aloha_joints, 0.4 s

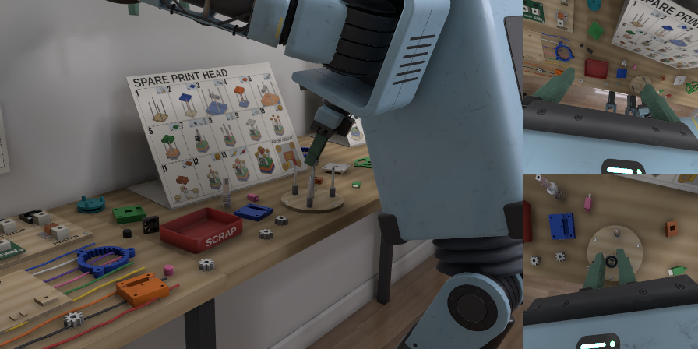R joints 103 13 -105 137 -129 89 -73, 296 -7 102, 37 14 -92, 34 -94 0, 21. L joints 128 39 -77 88 -75 115 -125, 486 229 410, 0 0 -100, 0 -100 0, 110. Torso joints 464. Base. Camera -385 927 429, 63 -71 -30, -75 -66 0
[2.238, 0.672, -1.336, 1.535, -1.304, 2.012, -2.188, 1.00, 1.799, 0.232, -1.840, 2.384, -2.248, 1.556, -1.281, 0.19, 0.464, 0.000, 0.000, 0.000]

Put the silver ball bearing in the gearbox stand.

[2.238, 0.672, -1.336, 1.534, -1.304, 2.011, -2.189, 1.00, 1.792, 0.232, -1.849, 2.377, -2.260, 1.550, -1.284, 0.00, 0.464, 0.000, 0.000, 0.000]
